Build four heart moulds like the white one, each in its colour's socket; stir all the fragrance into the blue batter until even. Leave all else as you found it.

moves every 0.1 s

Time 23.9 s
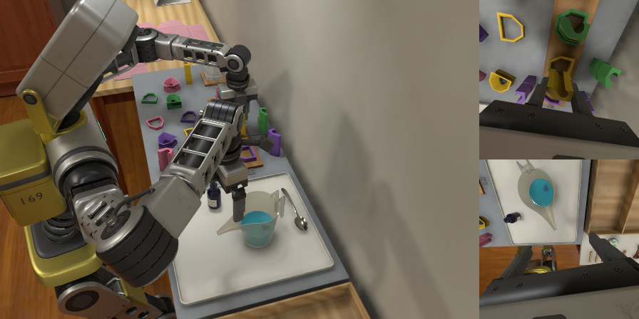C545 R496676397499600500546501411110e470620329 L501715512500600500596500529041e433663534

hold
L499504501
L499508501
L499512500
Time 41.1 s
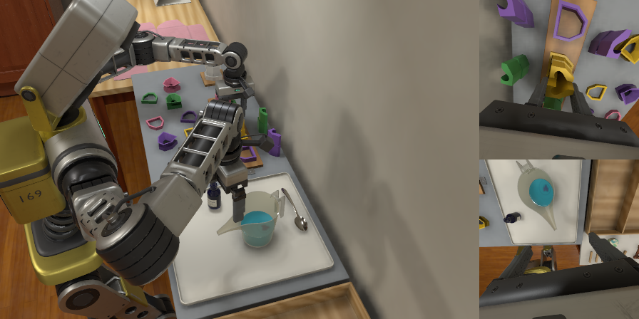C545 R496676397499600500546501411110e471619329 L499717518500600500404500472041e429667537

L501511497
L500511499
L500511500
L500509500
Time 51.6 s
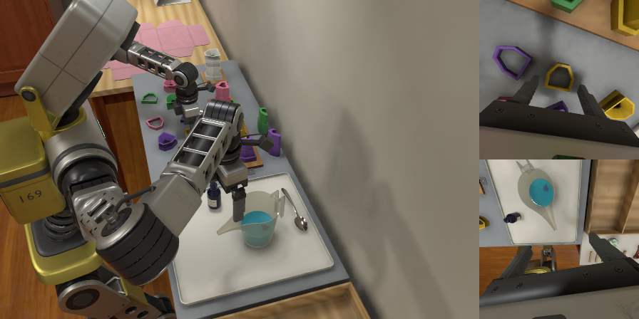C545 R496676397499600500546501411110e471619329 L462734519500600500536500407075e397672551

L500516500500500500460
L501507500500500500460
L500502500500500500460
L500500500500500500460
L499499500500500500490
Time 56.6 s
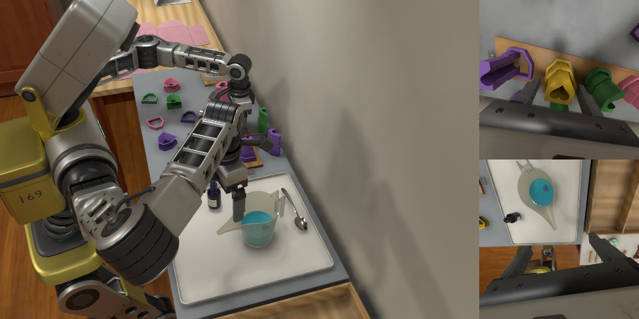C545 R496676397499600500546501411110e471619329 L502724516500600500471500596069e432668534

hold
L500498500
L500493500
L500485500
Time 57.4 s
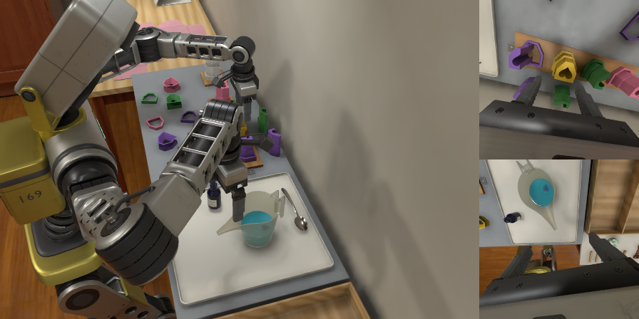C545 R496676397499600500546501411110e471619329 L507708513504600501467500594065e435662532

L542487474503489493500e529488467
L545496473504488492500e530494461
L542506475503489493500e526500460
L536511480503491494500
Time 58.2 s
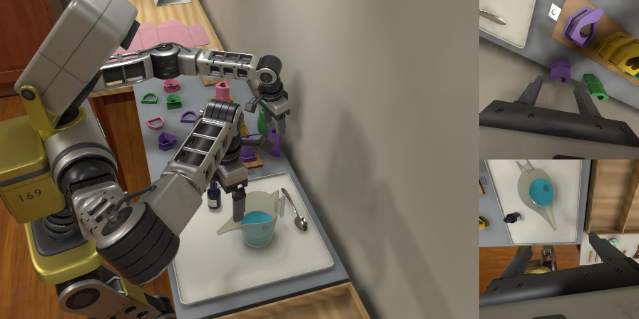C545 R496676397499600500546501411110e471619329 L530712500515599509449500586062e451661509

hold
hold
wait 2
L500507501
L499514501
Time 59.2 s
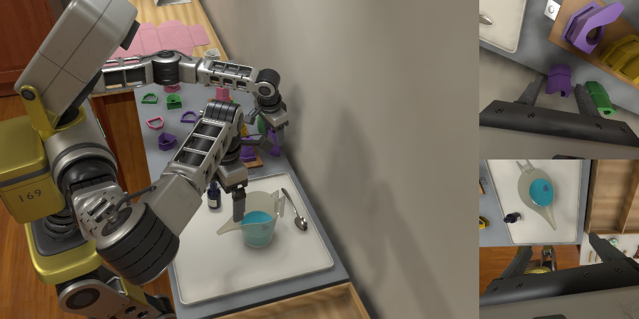C545 R496676397499600500546501411110e471619329 L530722500515598510448499586062e451667509

L500508500500500500460
L500502500500501499460
L500500500500501500490
L500499500500500500490
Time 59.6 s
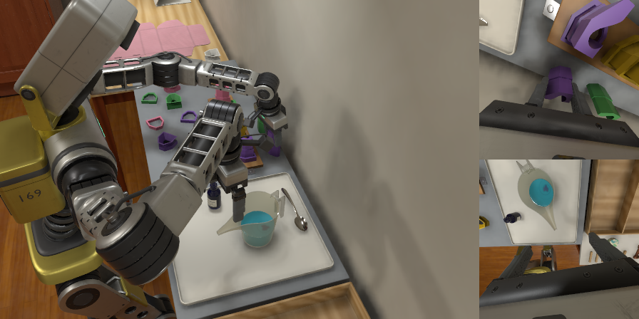C545 R496676397499600500546501411110e471619329 L530725500515598509449500586041e451668509

L501493500500500500490
L500484500
L499471500500501500500
L498460500500503500500
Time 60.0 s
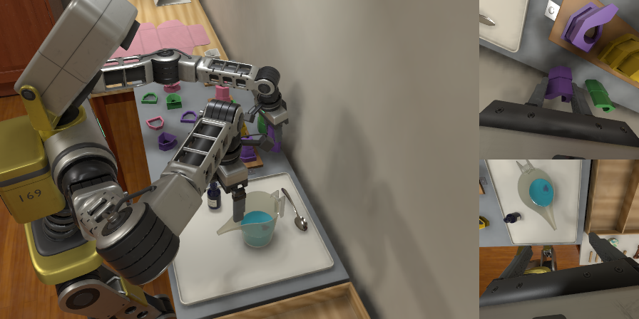C545 R496676397499600500546501411110e471619329 L530718500515598509450500586041e451665510

Re499500500 L495453500500509500500e497474508
L492452500500517500500e494473512
L487457500500528501500
L483466500499537501500
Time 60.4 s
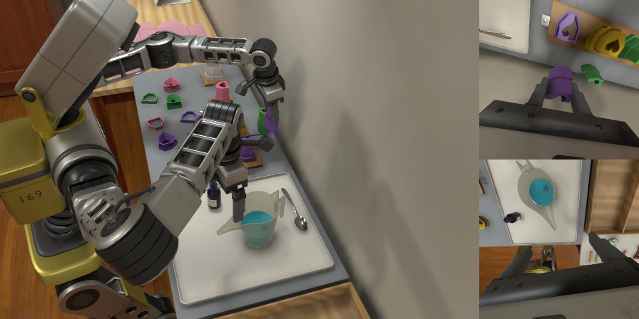C545 R496676397499600500546501411110e470619329 L527700500517598506467499594041e448655515

L480479501499542501500
L479490501500544500500
L478497500500545500500e485502521
L478499500500545501500e486502517
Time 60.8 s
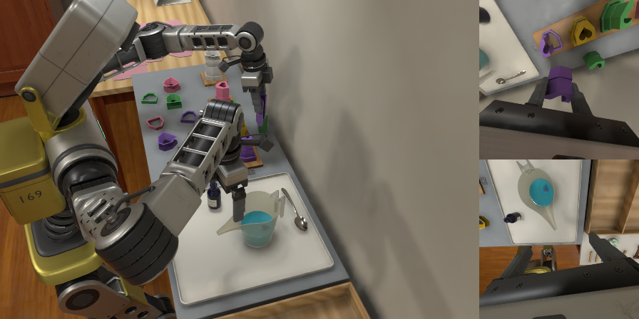C545 R496676397499600500546501411110e470619329 L518692500517598495530500595041e441654525

L478501501500544501500e488504514
L479503500500542500500e490506512
L481507500500540500500e491508510
L482513500501536501500e492510508
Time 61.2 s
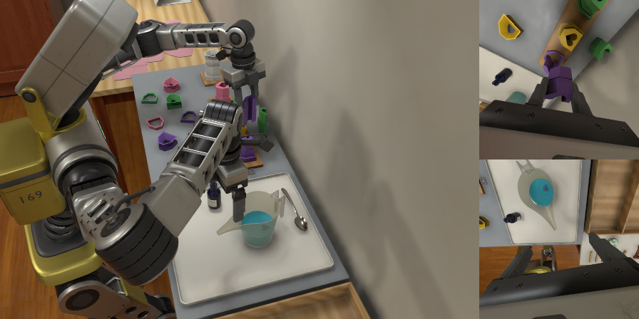C545 R496676397499600500546501411110e470619329 L508694500510598485585499552041e436657531

L488523499500525501500e494513506
L495532498500513500500e497515504
L499536497500505500500
L500534497
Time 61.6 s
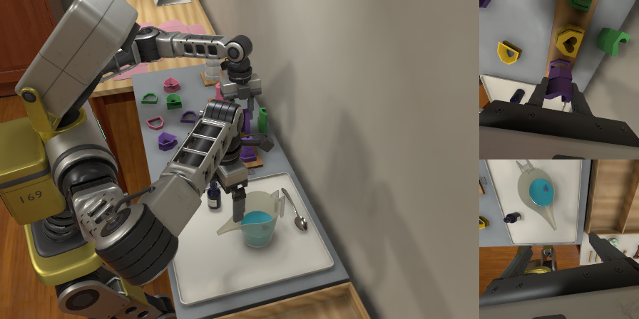C545 R496676397499600500546501411110e470619329 L505706499505599484596500529041e435663532

L501527498
L501518498
L501509499
hold
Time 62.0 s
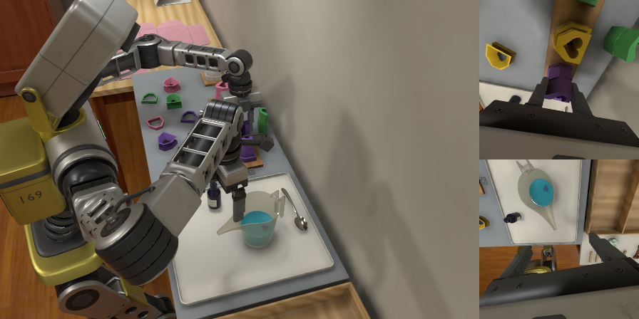C545 R496676397499600500546501411110e470619329 L505715498505599484596500529041e435667532

L500500500
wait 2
L501502496
L502504493500501499500
L502506493
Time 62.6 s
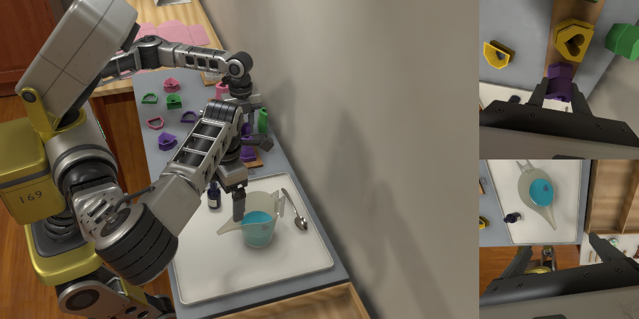C545 R496676397499600500546501411110e470619329 L505716497506598484596499529041e435668531

L502508495
L501511497
L500512499
L500510500
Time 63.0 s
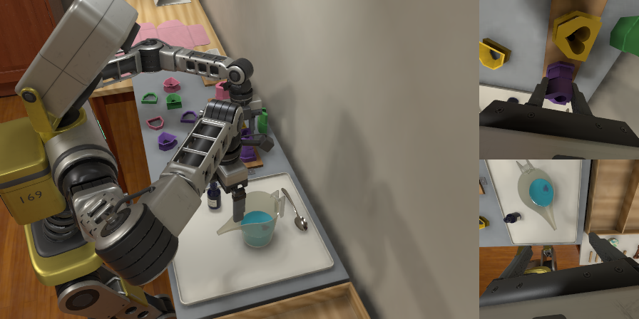C545 R496676397499600500546501411110e470619329 L506720495506598484596499528041e436670531

L500508500
L500505500
hold
hold
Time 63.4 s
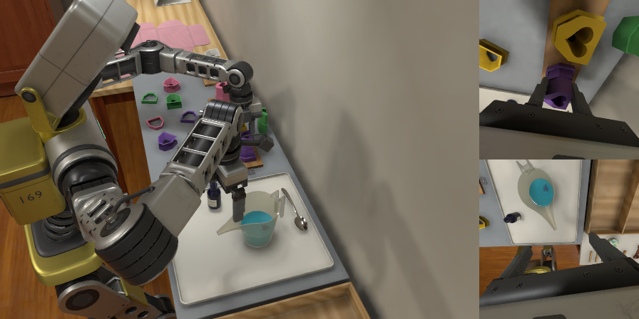C545 R496676397499600500546501411110e470619329 L506722495506598483596499528041e436671531

L500502500500500500516
hold
hold
hold
L500496500
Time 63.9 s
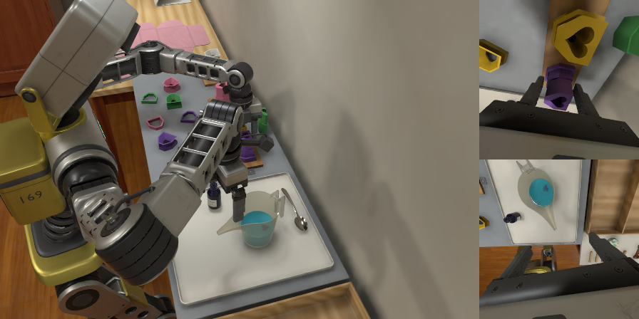C545 R496676397499600500546501411110e470619329 L506723495506598483596499528057e436671531

L500491501
L500481501
L500469500500499500500
L504466506500491500500
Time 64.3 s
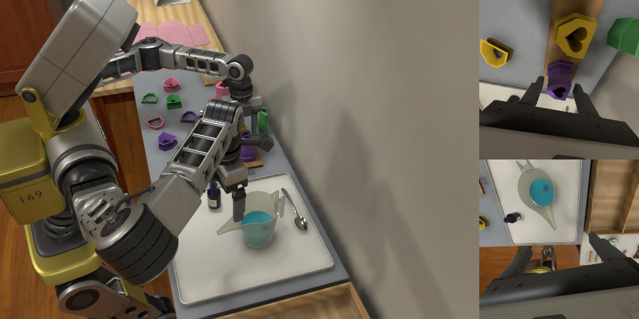C545 R496676397499600500546501411110e470619329 L506714495506598483596499529057e436668531

L510473517500476500500e501484501
L514483526500465501503e498487502
L516490530500461500500e500490501
L517496530500460500500e501494499
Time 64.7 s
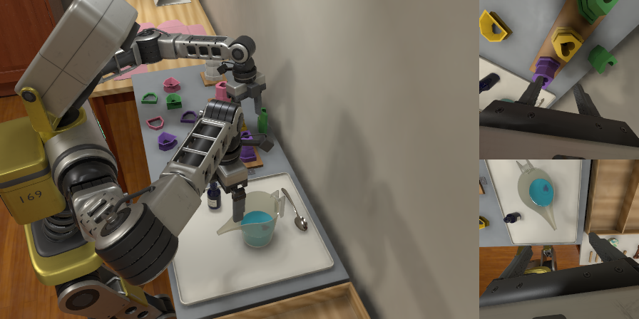C545 R496676397499600500546501411110e470619329 L511706505512598488573500568060e436662531

L517499530500459500500
L516501530500460500500
L516502530500461500500
L515506528500463500503
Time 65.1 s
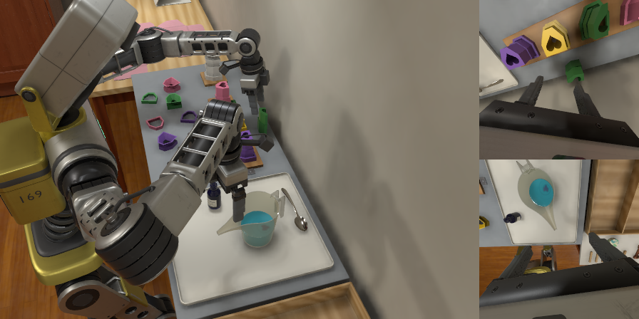C545 R496676397499600500546501411110e470619329 L518706519517599496521500598060e438661529

L513510525500466500500
L509513518500475499500
L504514509500488499500
L501511503500497500500
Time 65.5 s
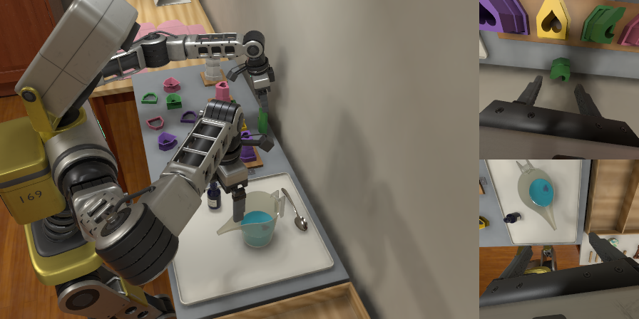C545 R496676397499600500546501411110e470619329 L522711527517598502484501599063e441663526

L500505500
hold
L500500500
hold
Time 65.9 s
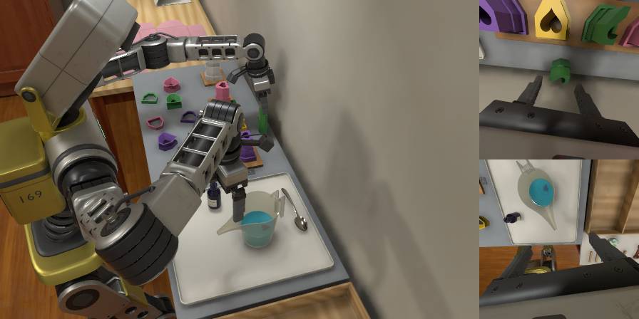C545 R496676397499600500546501411110e470619329 L522712527517599502484500599063e441664526

hold
L500506499
L500513499501500499500
L500522500e498508502
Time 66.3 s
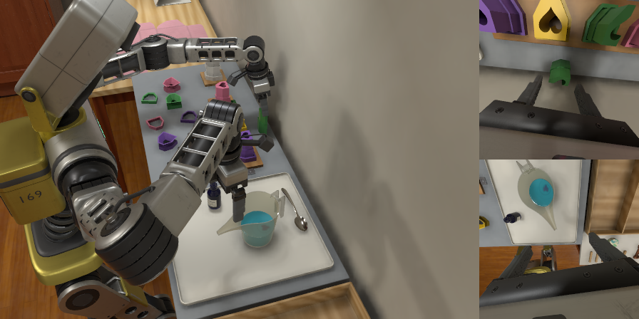C545 R496676397499600500546501411110e470619329 L522714526517598502484500599063e440665526

L500526500e500509500
L500523500
L500516500500500500460
L500507500500500500460
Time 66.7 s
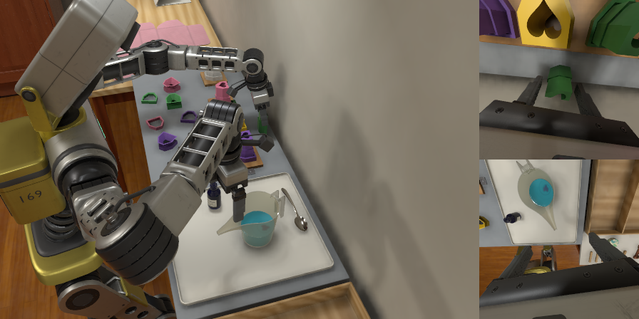C545 R496676397499600500546501411110e470619329 L522725527518598503484500599056e440669526

L500502500500500500460
L500501500500500500490
L500499500500500500490
L500494500500500500490
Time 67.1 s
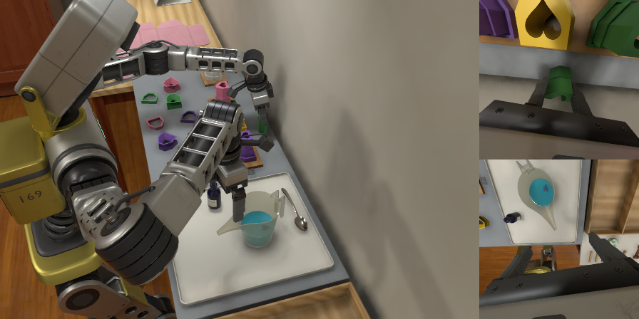C545 R496676397499600500546501411110e470619329 L522725527518598503484500599041e440669526

L500485500
L499470500500501500500
L497459501500504500500
L493453504500509500500
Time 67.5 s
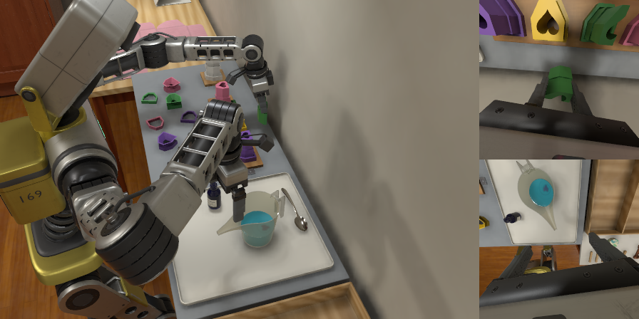C545 R496676397499600500546501411110e471619329 L521711527518598503488500599041e440664527

L489453507500515501500
L481458511500526501500e486479514
L474465515500535500500e480483520
L470478519500541500500
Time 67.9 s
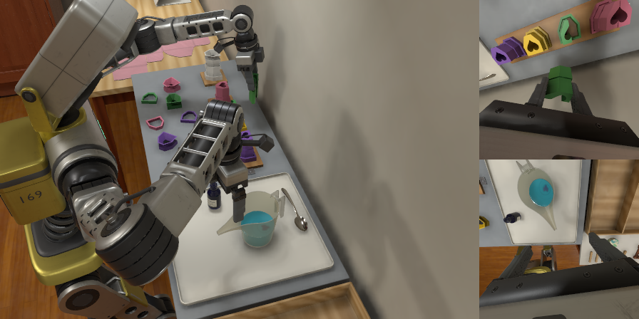C545 R496676397499600500546501411110e470619329 L513695531518598497523499597041e433656533

L469489519500544501500
L468498518500544501500
L469502518500542500500
L471507517500540500500
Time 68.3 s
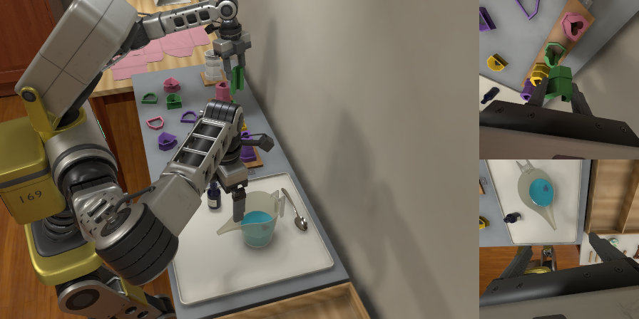C545 R496676397499600500546501411110e470619329 L498693540511598486582499558041e424657541

L474513515500536501500e483504510
Re501501500 L483523508500525501500
L492532503500513500500
L497537499500505500500
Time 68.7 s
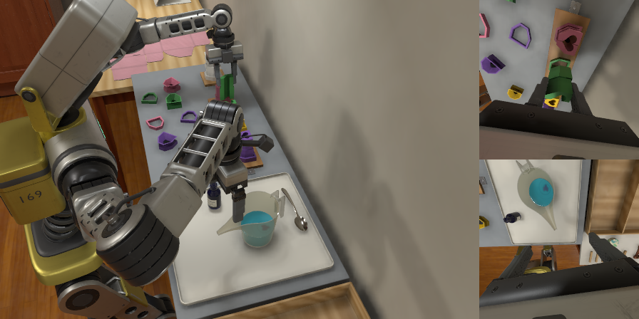C545 R496676397499600500546501411110e471619329 L492702543505598483595500530041e418662544

L500533498
L501527497e498507501
L501518498e500505500
L501508499e499502500
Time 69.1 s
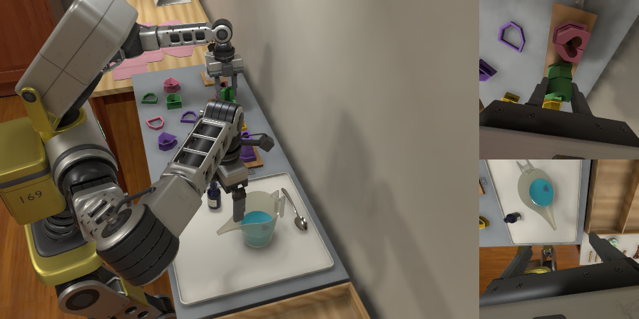C545 R496676397499600500546501411110e471619329 L492714542505598483596500529041e417666544

L500503500e500501500
hold
hold
L501502496
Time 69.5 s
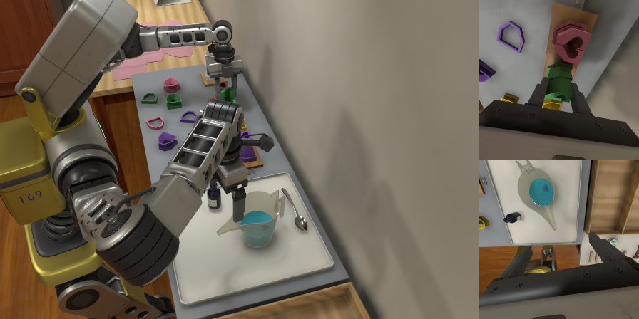C545 R496676397499600500546501411110e471619329 L492715542506598483596499529041e417666544

L502504493
L502507493
L502509495
L501511497
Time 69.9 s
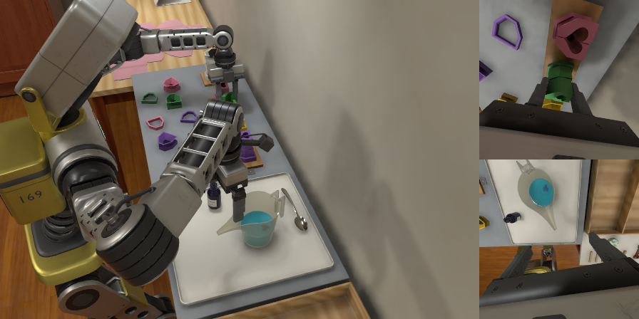C545 R496676397499600500546501411110e471619329 L493718540506598483596499529041e418668544

L500511499
L500510500
L500508500
L500505500
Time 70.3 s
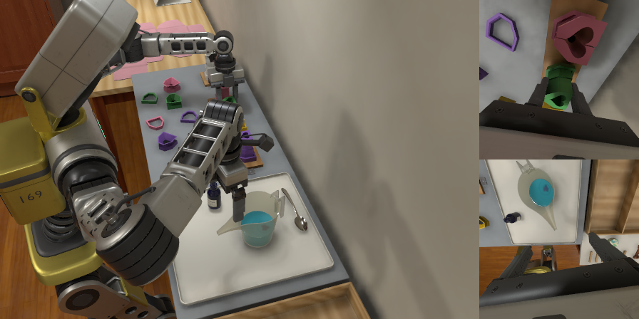C545 R496676397499600500546501411110e471619329 L493722539506598483596499529041e418670544

hold
hold
L500502500500501500516
hold
hold
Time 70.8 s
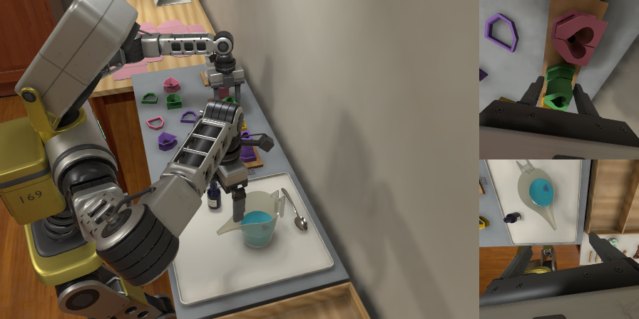C545 R496676397499600500546501411110e471619329 L493722539506598483596499528057e418670544

hold
L500498500
L500493500
L500485500
